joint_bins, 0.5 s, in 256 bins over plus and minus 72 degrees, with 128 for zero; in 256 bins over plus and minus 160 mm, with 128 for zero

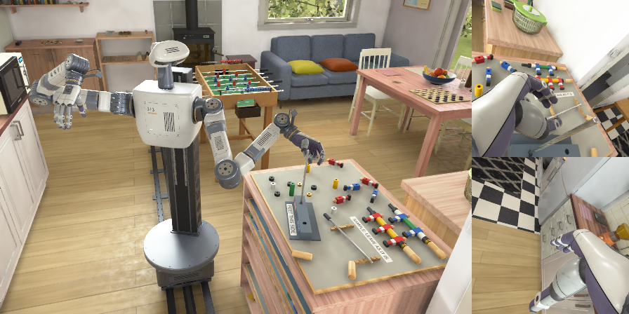R joints 116 73 -63 133 -81 104 -119, 360 -270 356, 0 0 -100, 100 0 0, 96, tips 15 -12 123, 21 106 124, 4 106 125, -13 107 122, -28 104 102. L joints 62 18 83 129 -12 -99 16, 279 686 240, 86 23 -46, 31 -94 11, 24, tips 15 -27 124, 24 -66 125, 6 -66 125, -10 -40 66, -21 -40 59. Torso joints 643. Base. Camera 1520 584 932, -86 -15 -49, -18 98 2

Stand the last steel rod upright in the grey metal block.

128 128 128 128 128 128 128 255 128 128 128 128 128 128 128 128 128 128 128 128 128 128 128 128 143 98 91 88 127 145 64 128 128 128 128 128 128 128 128 128 128 128 128 128 128 128 128 128 128 128
